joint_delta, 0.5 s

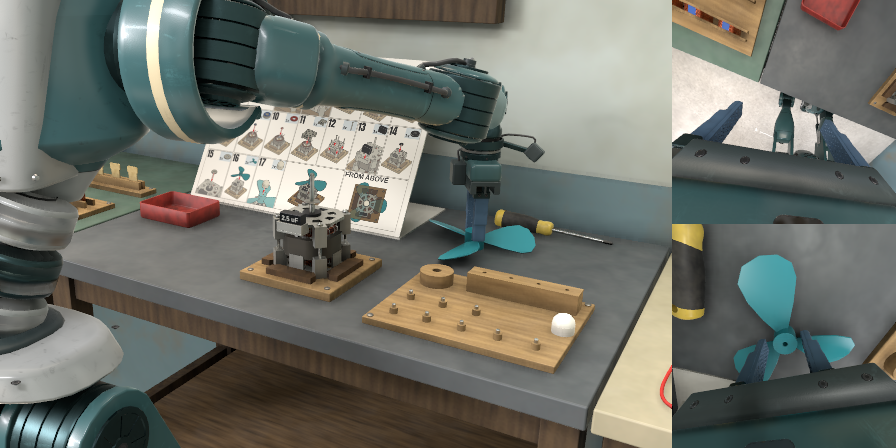R joints 71 40 -76 48 -102 83 -104, 584 -395 33, -1 -1 -100, -93 -37 1, 46. L joints 106 58 -86 132 -73 97 -105, 320 200 244, 0 0 -100, 0 -100 0, 110. Torso joints 386. Base. Camera -601 -594 435, 89 33 -32, 35 -93 1

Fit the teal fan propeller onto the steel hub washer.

R500500500501500500500455
